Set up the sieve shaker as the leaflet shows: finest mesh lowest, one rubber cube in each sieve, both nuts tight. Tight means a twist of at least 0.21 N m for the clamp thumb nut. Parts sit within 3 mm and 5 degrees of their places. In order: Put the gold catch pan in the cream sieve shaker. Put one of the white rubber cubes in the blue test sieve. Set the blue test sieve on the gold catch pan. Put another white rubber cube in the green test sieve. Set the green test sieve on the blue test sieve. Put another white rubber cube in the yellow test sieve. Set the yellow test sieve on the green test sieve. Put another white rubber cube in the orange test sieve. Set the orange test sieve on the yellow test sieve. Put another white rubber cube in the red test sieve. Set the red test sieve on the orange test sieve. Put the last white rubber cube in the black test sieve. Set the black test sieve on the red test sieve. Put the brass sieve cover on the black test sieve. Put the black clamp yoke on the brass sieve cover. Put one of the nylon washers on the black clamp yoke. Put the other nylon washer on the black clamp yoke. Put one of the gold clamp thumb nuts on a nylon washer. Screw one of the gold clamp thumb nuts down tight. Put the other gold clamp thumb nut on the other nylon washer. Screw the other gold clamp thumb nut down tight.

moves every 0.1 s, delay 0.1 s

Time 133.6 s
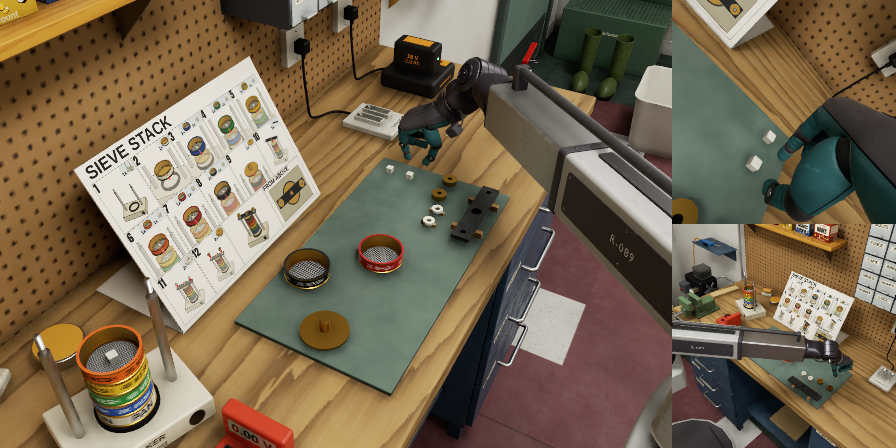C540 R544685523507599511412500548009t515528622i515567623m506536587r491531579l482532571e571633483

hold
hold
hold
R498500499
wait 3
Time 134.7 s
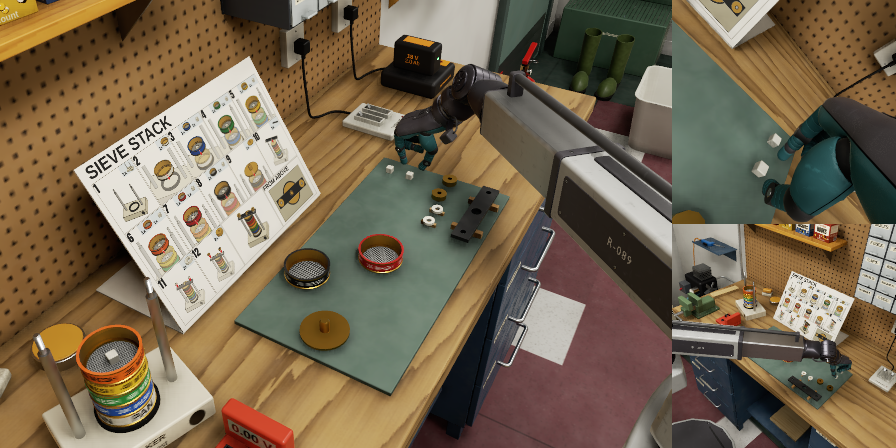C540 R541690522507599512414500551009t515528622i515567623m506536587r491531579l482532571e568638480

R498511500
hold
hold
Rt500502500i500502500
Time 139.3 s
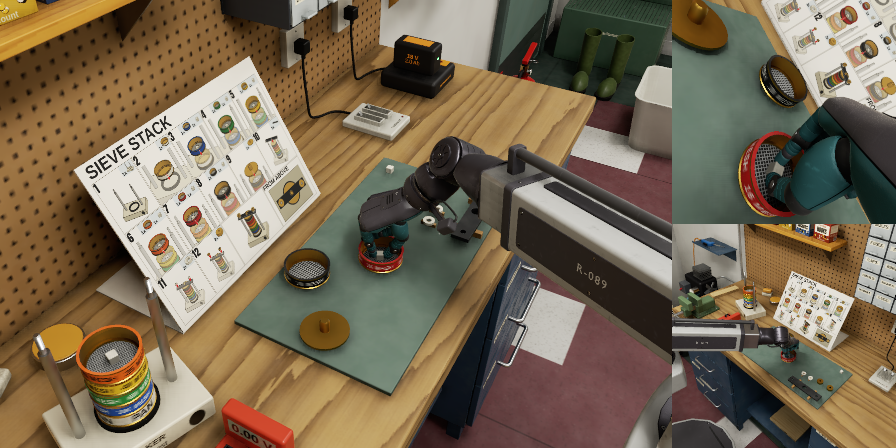C540 R521692460501599513400500507000t516535622i517559622m507532573r492530566l483531558e559639433

hold
Rt500499500i500501500
Rt500499500i500501500
Rt500497500i499503501
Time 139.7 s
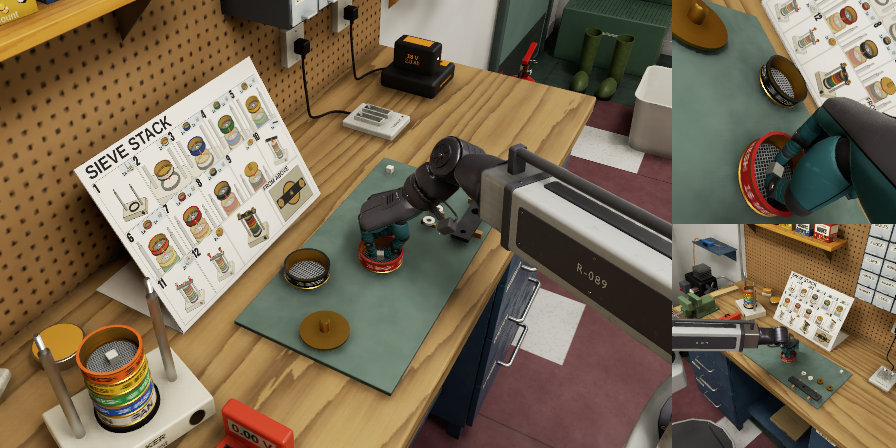C540 R522692460501599513400500507000t515533622i516560622m507532572r492529565l483531557e559638433

hold
Ri499504501m500501505r499500504l501500504
Rt500500499i500502500m500501503r499500507l500500504
R499499500t500501500m500502510r499501506l500500509
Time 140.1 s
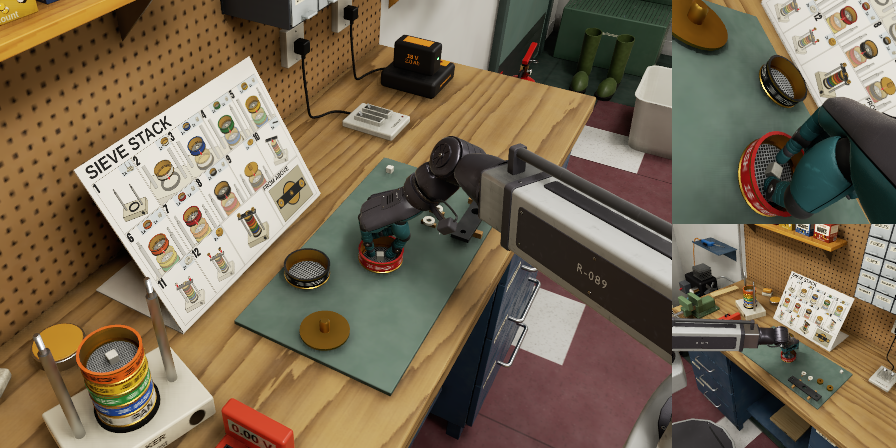C540 R522692460501599513400500507003t515530622i516563622m507533573r492529566l483531558e559638433

R500491500t500497500i500504500m500502506r500502505l500500504
R500483500t499493500i499507500m500502506r500502504l500500506
R500479500i499506501m500501503r500501503l500500505
R500480500t500496500m499501503
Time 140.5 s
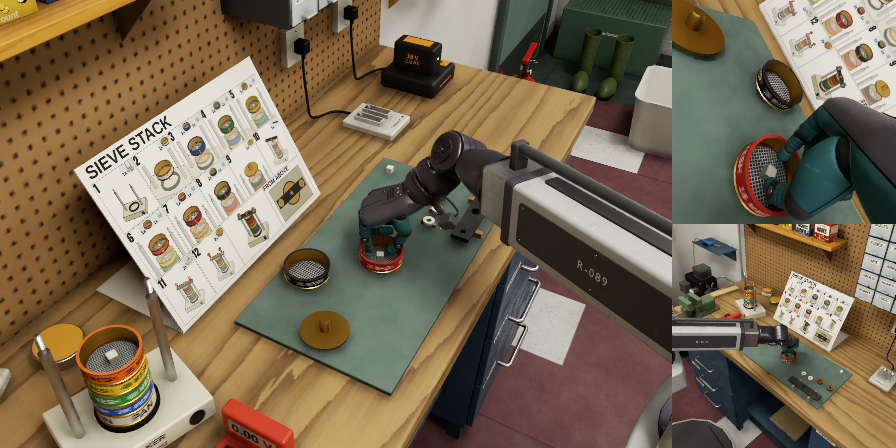C540 R522689459501599513400500507008t515528622i516567622m507535582r492531574l482531565e559635432

R500488500m499501503r500500502l500501502
Rl500501502
R499500501m500501502r500500502
Rm500500502l500501502
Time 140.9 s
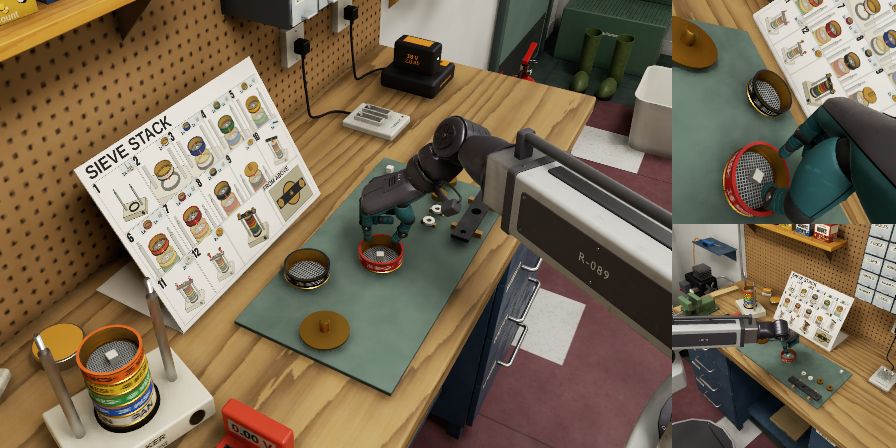C540 R522683459501599513400500507015t515524622i515571623m506536586r492532578l482531570e559631432

hold
hold
R500501501
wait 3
Rt500499500i500502500
Rt500492502i501510500m499506511
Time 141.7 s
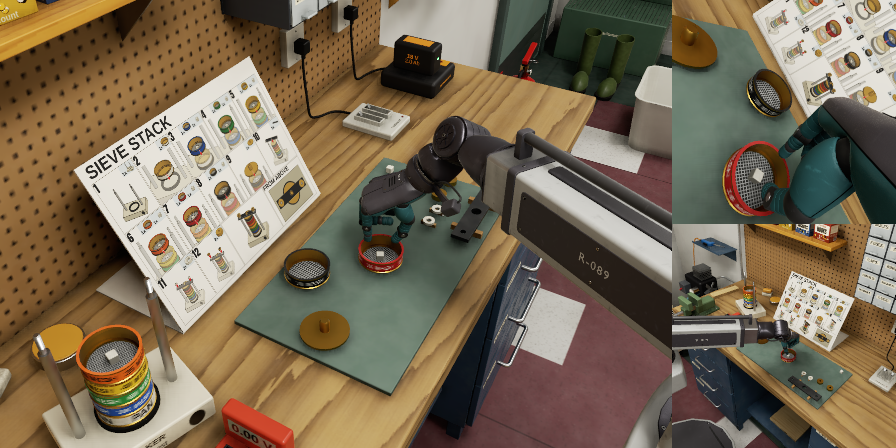C540 R522683459501599513400500507015t515524622i515571623m506536587r492532579l482532570e560631432

Rt500480502i503521499m499524528
Rt500472501i506526497m499545533
Rt500474498i505522496m501555524
Ri506514497m501545510
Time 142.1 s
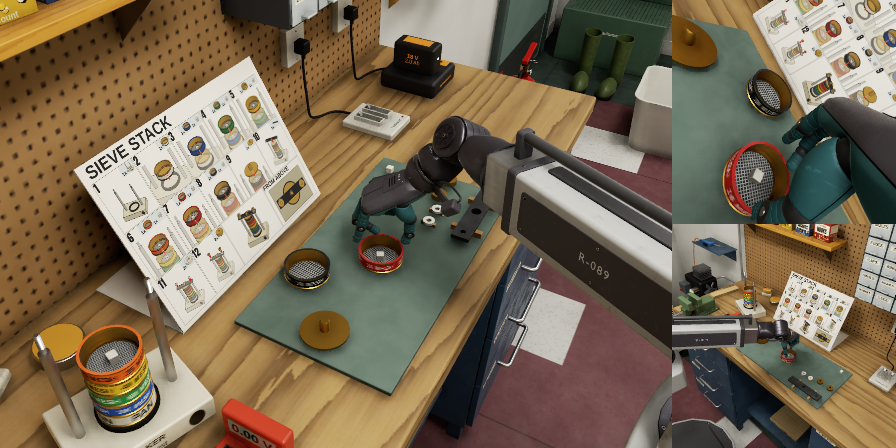C540 R522683459501599513400500507075t515498624i520597621m505577622r492532579l482532570e560631432

Rm501528501
hold
Rt500499500
R499505501t500504500i500497501m500496500
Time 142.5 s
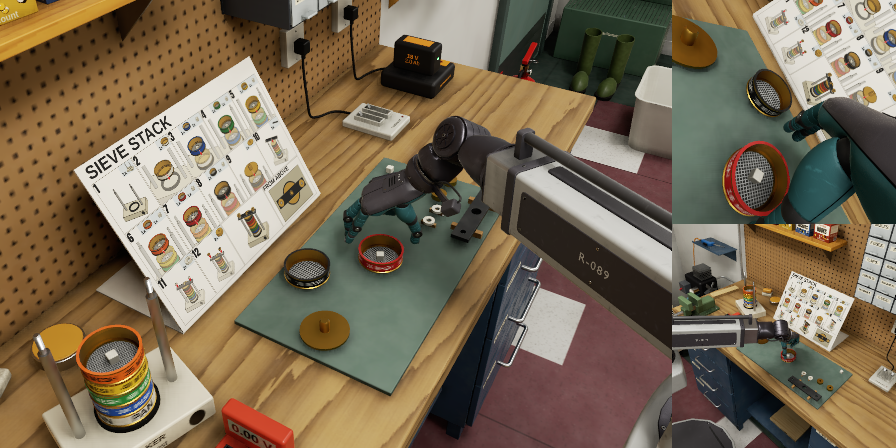C540 R522683459501599513400500507093t515491622i524603619m506605623r492532579l482532570e560631432

R500512501t500505501i500498501m500498501r500500499
R500517501t500511502i500496501m500495501r500499497l501500498
R500519501501500499500t500502500i500499501m500498500r500500499l501500500
R500515501t500503500i500499500
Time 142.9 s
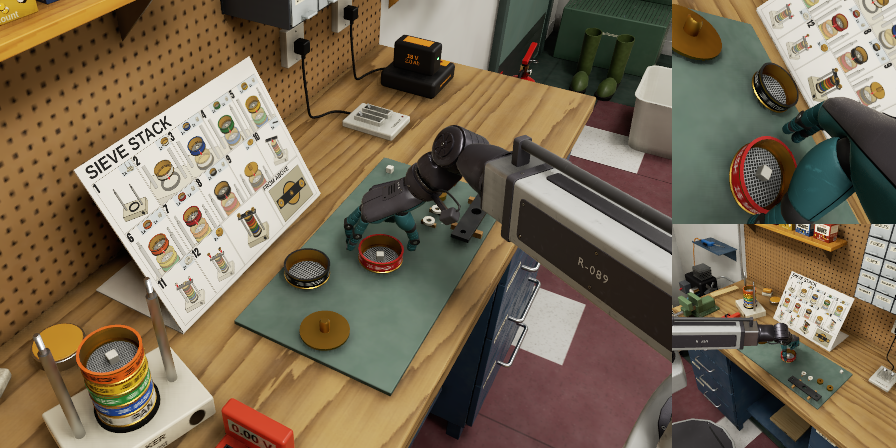C540 R522690460501599514400500507087t515498623i524600620m506600624r492531577l482532569e559636432

R500507501t500508500i500496501m500496500r500499497l501500499
Rt500497499i501500500m501500499r499500500l500501501
Rt500501500i500501500m500498500
Rt500511500i500495502m500491500r500499498l501500499
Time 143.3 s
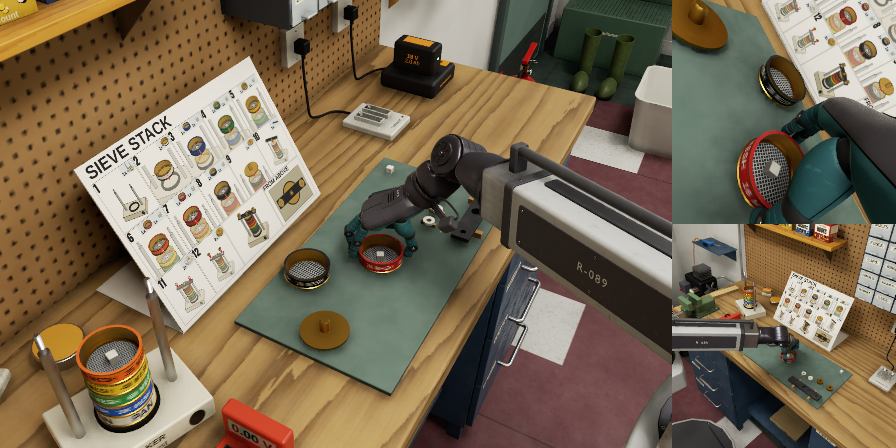C540 R522691460501599514400500507084t515500623i524598621m506598623r491531577l482532569e559637432

Rt501520499i499490502m500487500r500499496l501499496
Rt500497499i500501500m500501500r500500501l500500501
Rt500499500i500499500m500499500r500501502
Rt500507500i500496501m500495500r500500499l501500501
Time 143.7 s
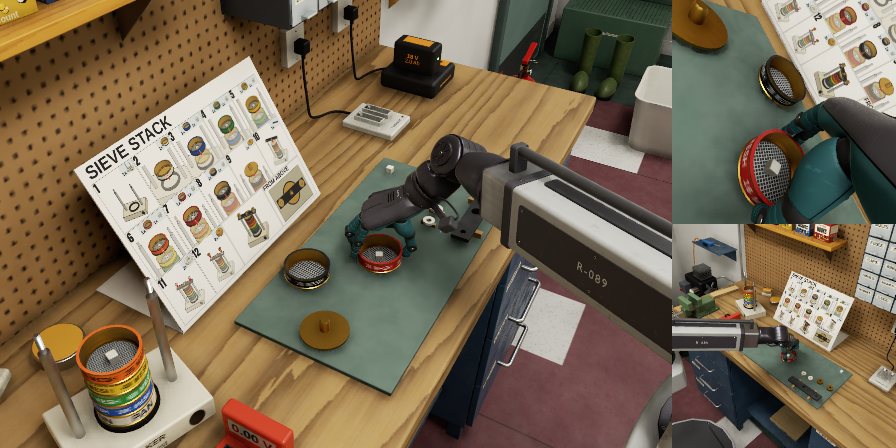C540 R522691460501599514400500507078t515503622i524597621m506595623r491531577l482532569e559637432

Rt501516500i499491502m500490500r500499496l502499496
R499495501t501517499
R499485501t501518499i499490502m500490500r500499496l502500496
R499478500m500490499r500499496l501500496
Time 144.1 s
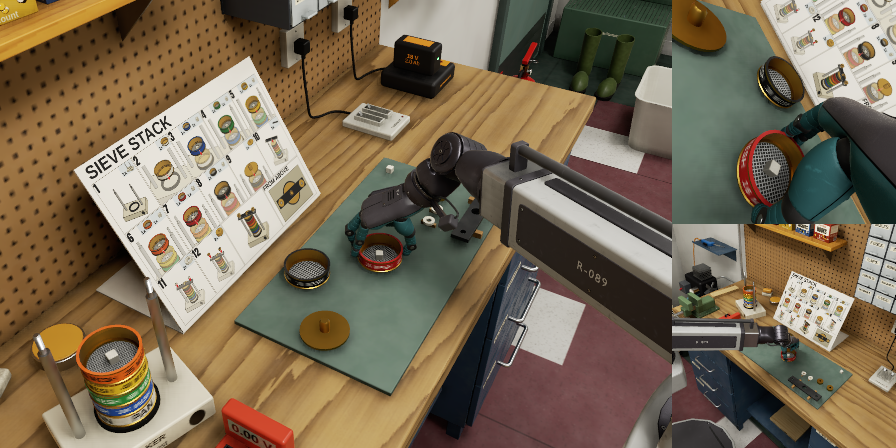C540 R522690460501599514400500507073t515505622i524594622m506592623r491530574l483531565e559637432

R500476500r500499496l501500496
R500483500t501519498i500492501r500499496l501499496
R500492501i500493501r500499496l501500496
R499498501
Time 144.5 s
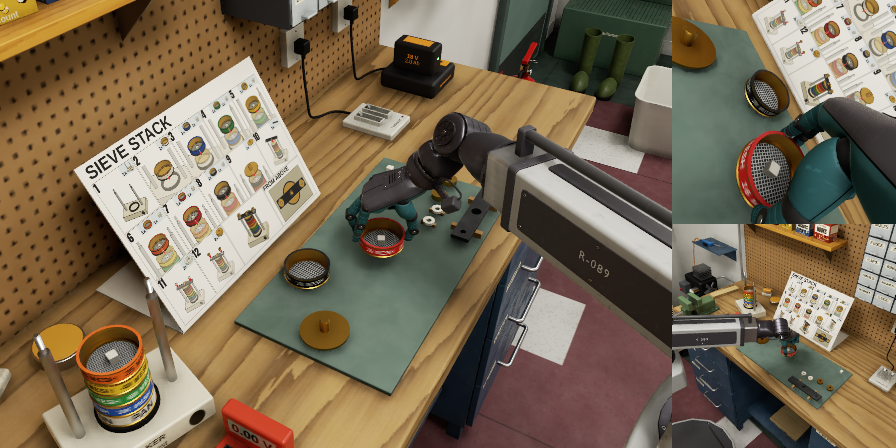C540 R522681460501599514400500507073t515504622i524593622m506591623r492529570l484530560e559629432

Rr500499496
Rr500500496l500500499
R494498500500501500500
R485493498500503500500
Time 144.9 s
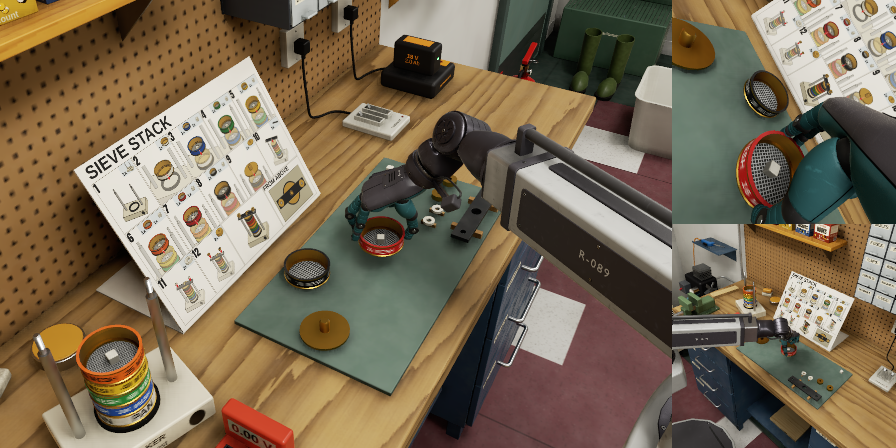C540 R521681460502599514400500508073t515504622i524593622m506591623r492528566l484531557e559629432

R473487495500505500500r500500497
R462481492500507500500
R455478489500508500500
R453476486500508501500
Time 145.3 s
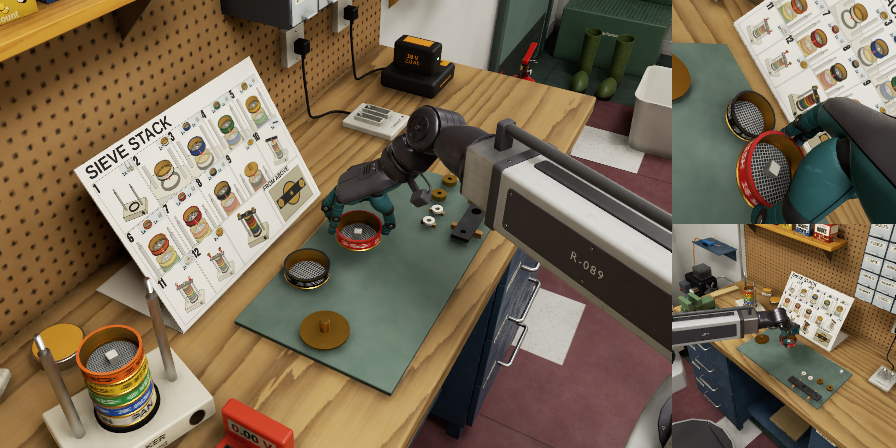C540 R507674457503599514401501517073t515504622i524593622m506591623r492528565l483531557e546623428

R454476484500508501500
R457476482500508501500
R457475479500508501500
R459475477500509500500
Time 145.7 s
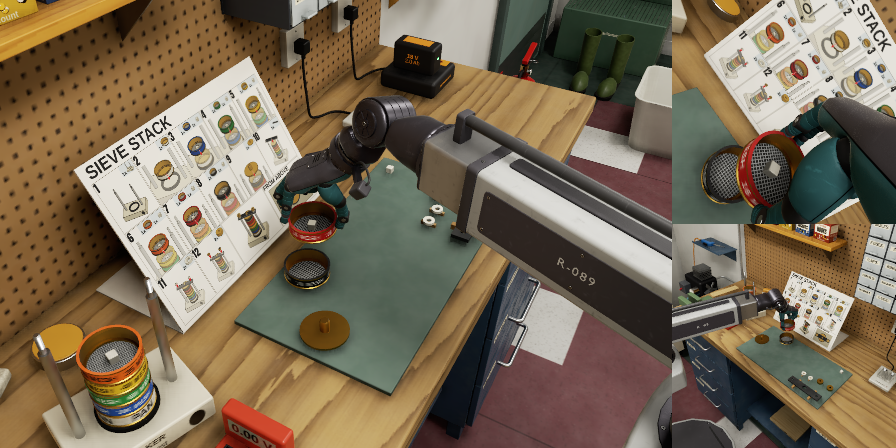C540 R488663449504599513404500529073t515504622i524593622m506591623r492528565l483531557e530615419

R460475475500509500500
R462475473500509501500
R464475470500509501500
R465475468500509500500
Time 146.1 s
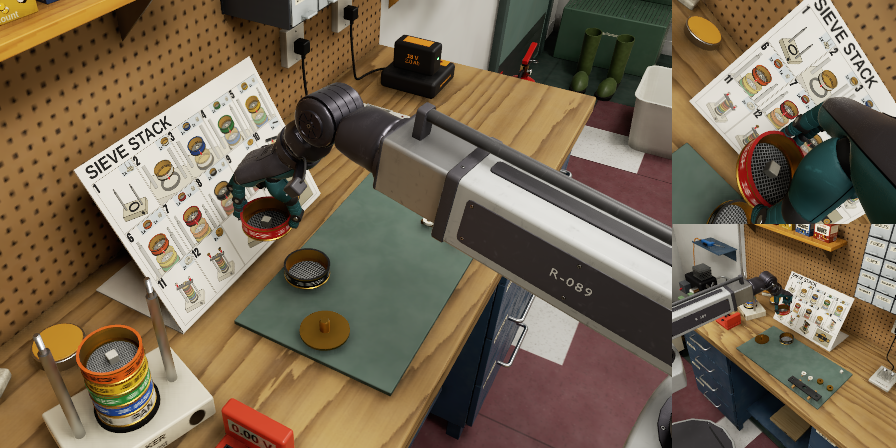C540 R472653437506599512409500542073t515504622i524593622m506591623r492528565l483531557e515606407

R466475468500509500500
R466475468500509501500
R467475467500509501500
R467475467500509500500
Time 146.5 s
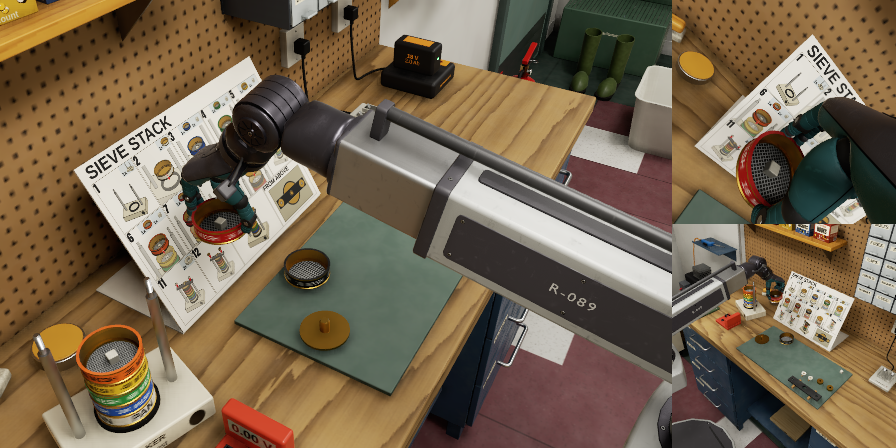C540 R460644425507599512415500552073t515504622i524593622m506591623r492528565l483531557e504600397

R467475466500509500500
R467476466500509500500
R469479464499509500500
R472482461499509500500
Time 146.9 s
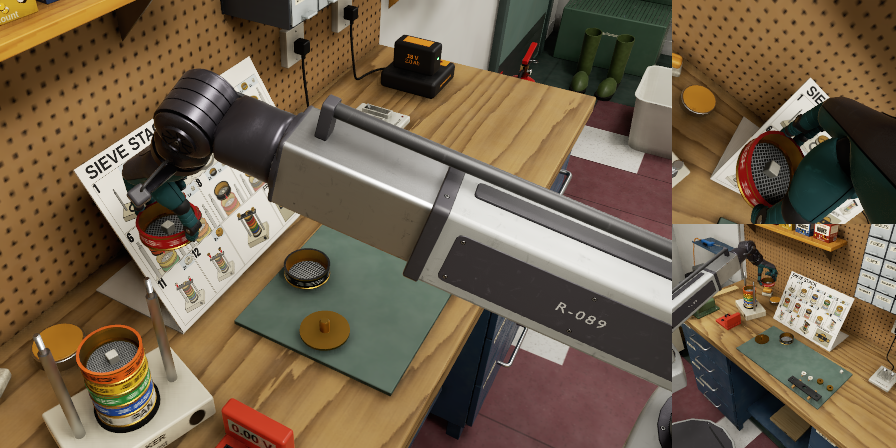C540 R446633410509599511423500563073t515504622i524593622m506591623r492528565l483531557e489591383

R475486456500509500500
R478491454500509500500
R481499455500509500500i499494501
R484510457500508500500
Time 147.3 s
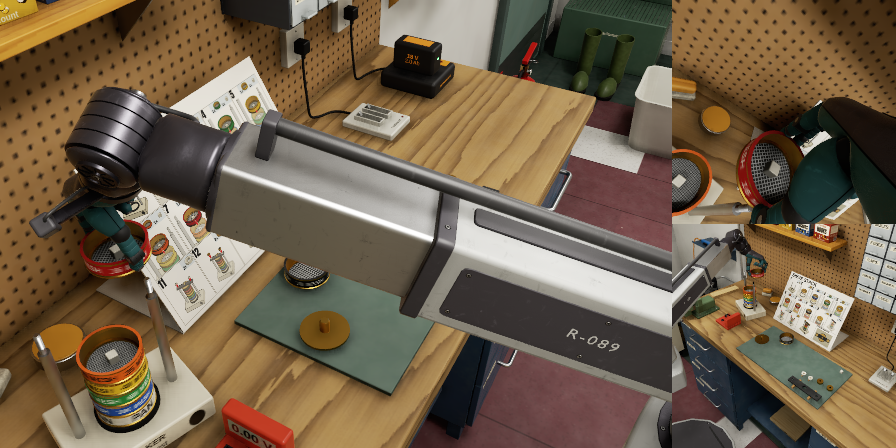C540 R435628391510599510432500573073t515504622i524593622m506591623r492528565l483531557e477585366

R488525468499506500500
R494540484
R498542497
R500534501
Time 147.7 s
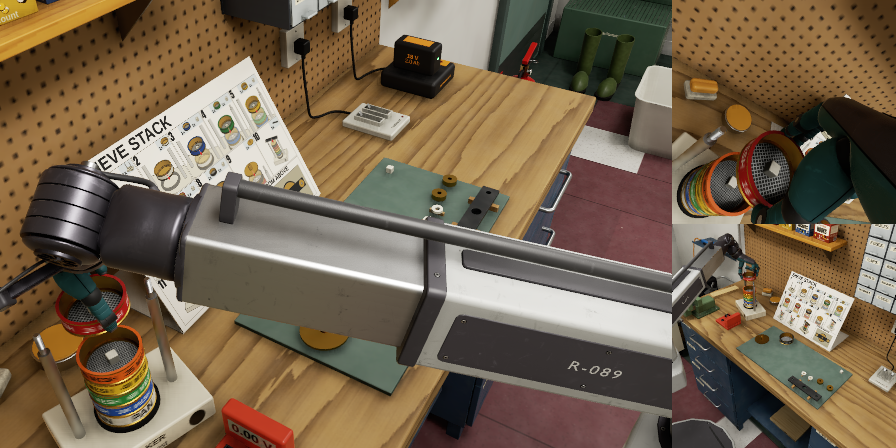C540 R431643380511599508437500578073t515504622i524593622m506591623r492528565l483531557e470597353

R501521501
R501509501
hold
hold
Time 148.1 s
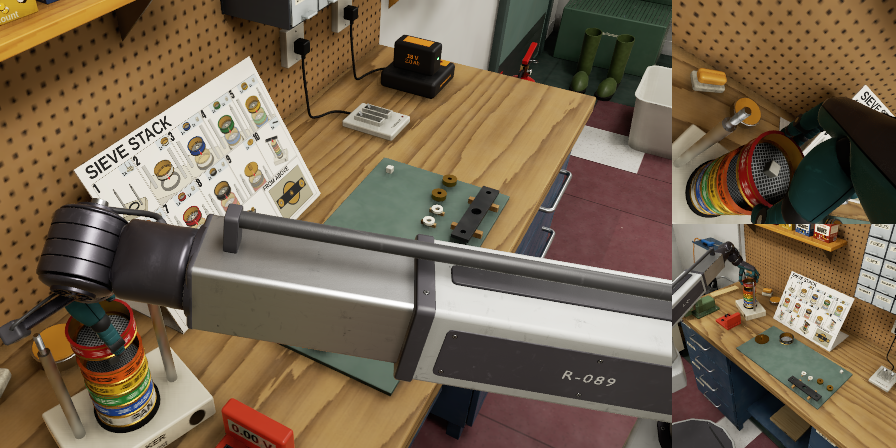C540 R431648380511599508437501578073t515504622i524593622m506591623r492528565l483531557e471602353

hold
hold
R500499502
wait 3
R501506501
R501512500501500500500
R501513499
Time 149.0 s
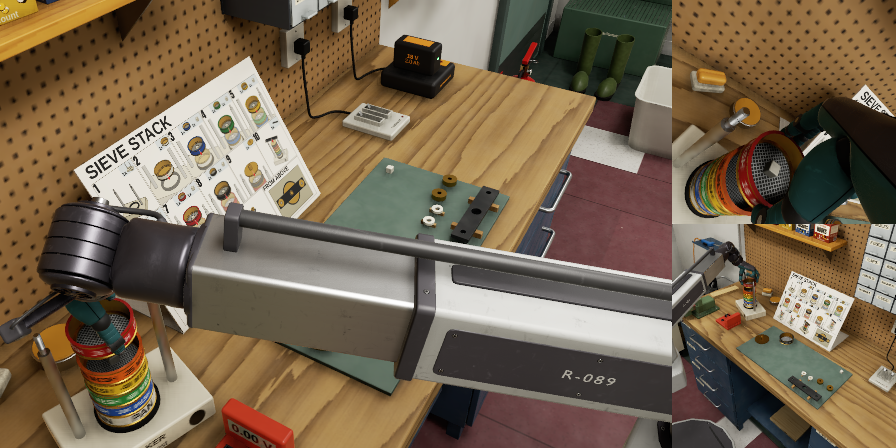C540 R431650380511599508437501578073t515504622i524593622m506591623r492528565l483531557e471604353

R501511500
R500508501
R500506501
hold
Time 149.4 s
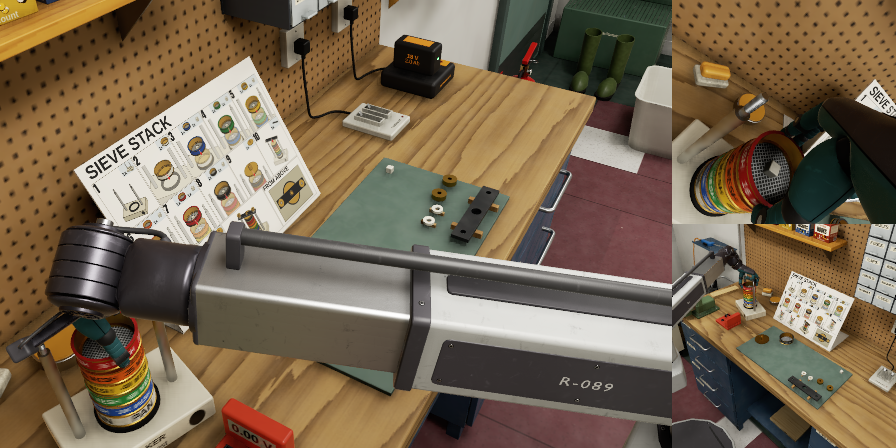C540 R431654380511599509437500578073t515504622i524593622m506591623r492528565l483531557e471607353

hold
hold
R500500502t500510500i499497501m501496500r500500499
Rt499500500i500499500m500499500r500500501l500500501
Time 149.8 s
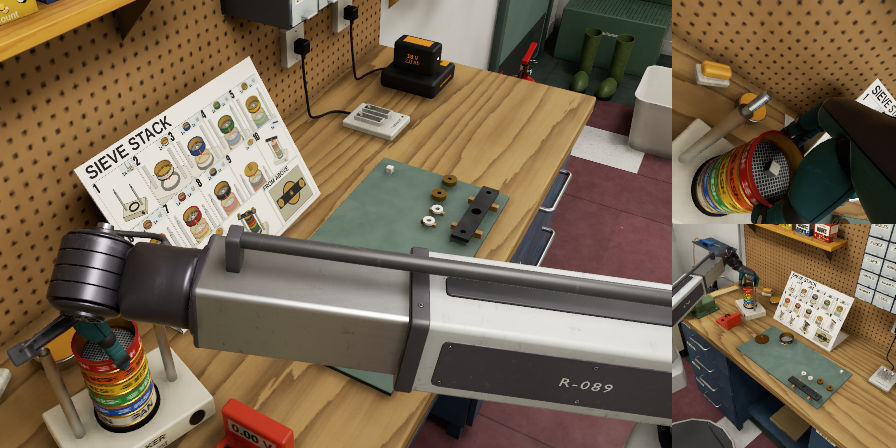C540 R432655379511599509437500578073t515504622i524593622m506591623r492528565l483531557e471607353

Rt500499500i500501500m500501500r499500500l500500499
Rr500500499l501500500
Rt501500500i500501500m500501500r500500499l501500500
Rt500499500i500501500m500501500l500500501
R500500501t500495500i500505499m500505500r500500501
Rt500493500i500506499m500506500r500500503l499500502
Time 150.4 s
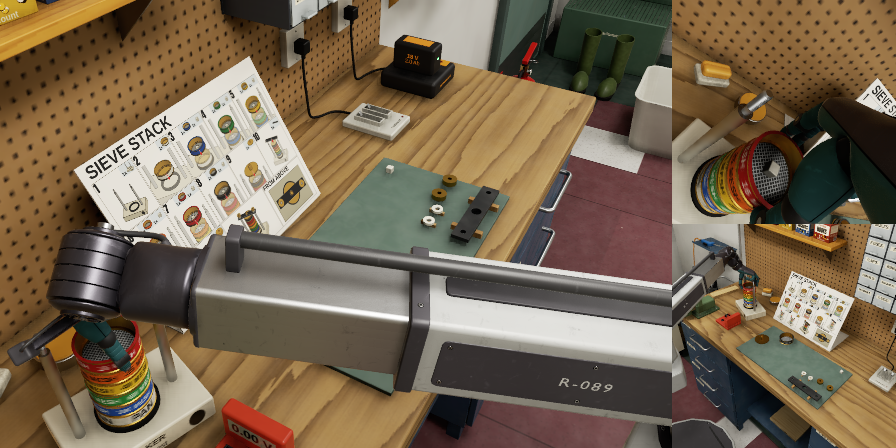C540 R432655380511599509437500578078t515501622i524595622m506593623r492528566l483531556e471607353

Rt500495500i500504499r499502506l499501507
Ri500501500r499502508l499501511
R501496501t500497500i500501500m500504500r500502508l500501510
R501489501t500497500i500502500m500504500r500501506
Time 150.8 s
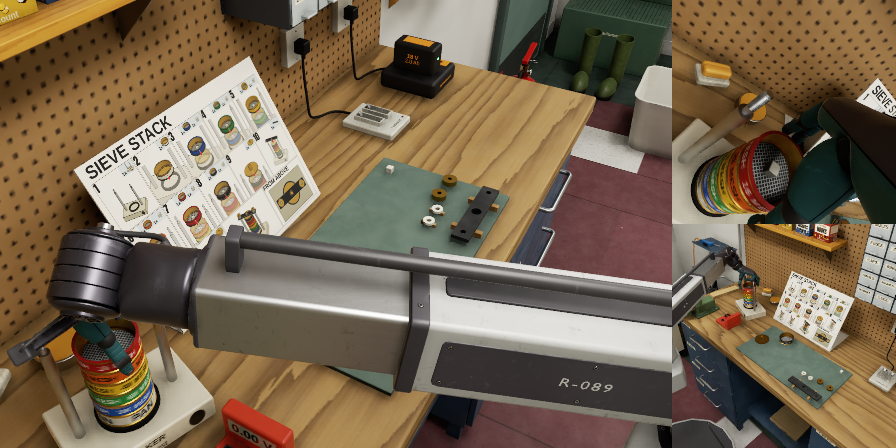C540 R432655380511599509437500578089t515496622i524600620m506599623r491530573l482531565e471607353

R500480501r500501503l500501504
R500473501
R500473501l500501502
R500478502
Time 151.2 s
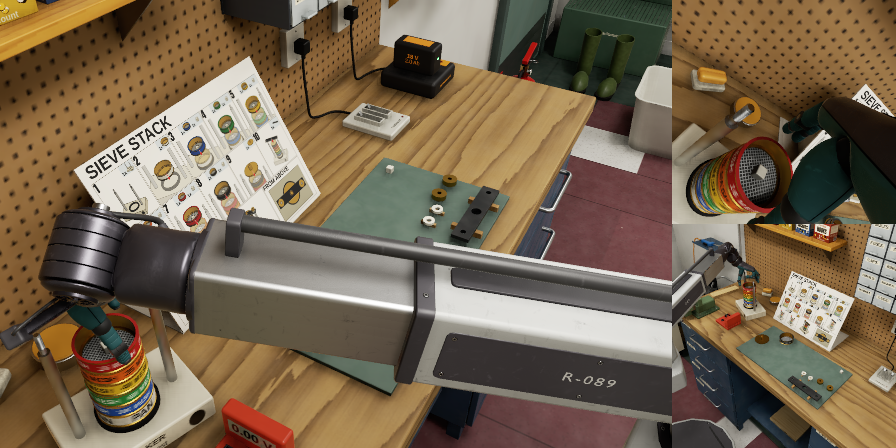C540 R432646379511599509437500578093t515493622i524601620m506602623r491531578l482532569e471599353

R500487502
R500494501
R500498501
hold
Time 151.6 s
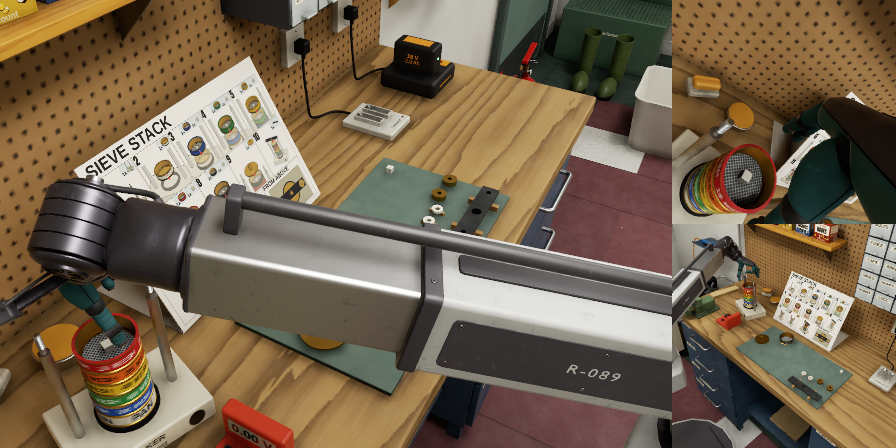C540 R432641379511599509437500578093t515493622i524601620m506602623r491531578l482532570e471596353

hold
Rm500499500
Rt500499500i497501500m499488501
Rt500498500i494502499m498460492
Rt500498500i493502499m499447480
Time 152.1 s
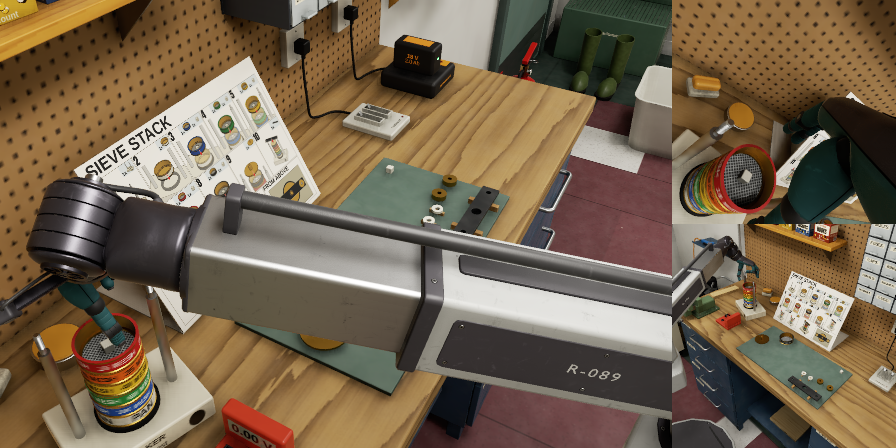C540 R432641379511599509437500578088t515492622i521602619m505587623r491531578l482532570e471596353

Rt500498500i494501499m501451469
Rt500499500m501473476
hold
Rm501495492
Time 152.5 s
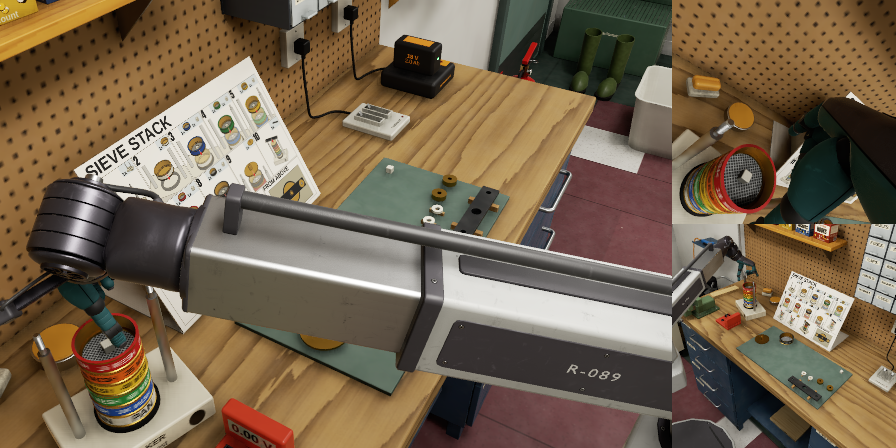C540 R432641379511599509437500578066t515490622i515603619m506539594r491531578l482532570e471596353

Rm500497493
R500494502t500504500i500497501m500498494
R501482503t500507500i500494502
R507476512t500510500i500491503
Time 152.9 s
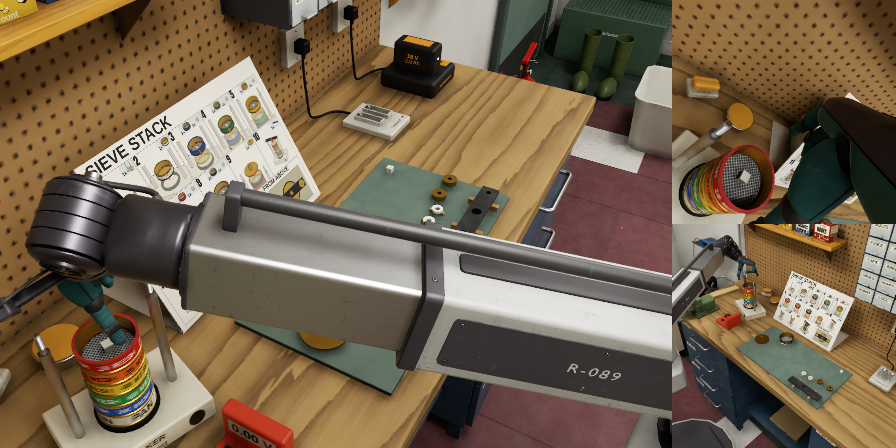C540 R432639380511599509437500578062t515492622i515602619m506536587r491531578l482532570e471595353

R517478526500498500500t500511500i500491502
R525486538500497500500t500511500i500491502
R529494544500497500500t500511500i500491502
R530502547500497500500t500510500i500492501
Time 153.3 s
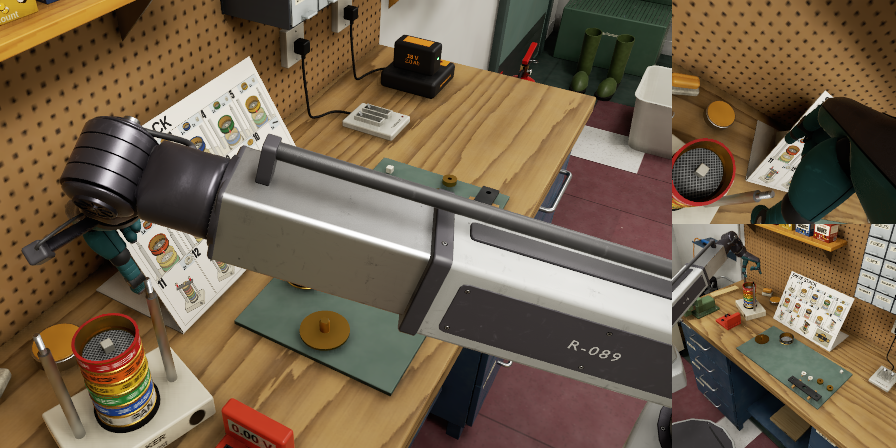C540 R439631391510599509435500576044t515505622i515591622m506536587r491531578l482532570e477588361

R531506547500496500500t500508500i500491501
R531509547500496500500t500506500i500491500
R531511546500497500500t500504500i500490500
R530513546500497500500t500504500i500489500
